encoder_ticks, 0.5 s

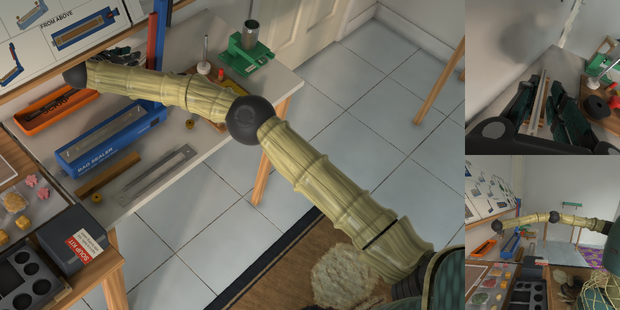R joints 98 19 51 35 64 91 105, 1042 -522 73, 1 -88 -47, -100 -1 1, 25. Torso joints 454. Base. Camera 307 359 1172, 22 -55 -81, -86 -50 10
3160,2263,2631,2442,2776,3086,3244,25,454,0,0,2048

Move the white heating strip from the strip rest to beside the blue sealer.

3153,2260,2634,2430,2779,3085,3253,25,454,0,0,2048
